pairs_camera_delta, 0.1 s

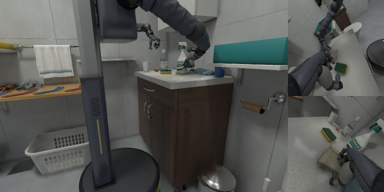R 341 -195 1103, -3 91 41, -37 -39 84, 25, tips 16 19 107, 17 74 107, 6 43 74, -10 40 66, -22 39 60. L 86 -396 1222, 4 97 26, -62 -18 76, 24, tips 17 -20 106, 16 -75 108, 6 -43 74, -10 -40 66, -22 -39 59. Base. Camera 1000, -3 -97 -26

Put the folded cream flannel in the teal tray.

R: position x=+0 y=+3 z=+1 grip=+1 thumb thumb_x=+0 thumb_y=+0 thumb_z=+0 index index_x=+0 index_y=+0 index_z=+0 middle middle_x=+0 middle_y=+0 middle_z=+0 ring ring_x=+0 ring_y=+0 ring_z=+0 little little_x=+0 little_y=+0 little_z=+0 | L: position x=+0 y=+0 z=+0 grip=+1 thumb thumb_x=+0 thumb_y=+0 thumb_z=+1 index index_x=+0 index_y=+0 index_z=+0 middle middle_x=+0 middle_y=+0 middle_z=+0 ring ring_x=+0 ring_y=+0 ring_z=+0 little little_x=+0 little_y=+0 little_z=+0
